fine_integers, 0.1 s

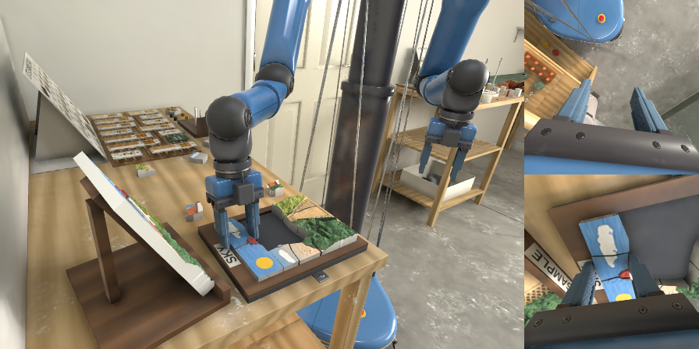R 610 -109 34, 11 17 -98, -82 57 1, 51. L 219 235 91, 0 0 -100, 0 100 0, 60. Base. Camera 1062 122 416, -83 -35 -44, -41 91 5
61005,-10854,3441,-13675,26289,1439,5091,21900,23548,9123,-78,-31407,31,5975,0,0,0

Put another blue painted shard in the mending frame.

60969,-10854,4840,-13502,26373,1417,5891,21890,23557,9124,-78,-31409,34,5975,-4,7,4
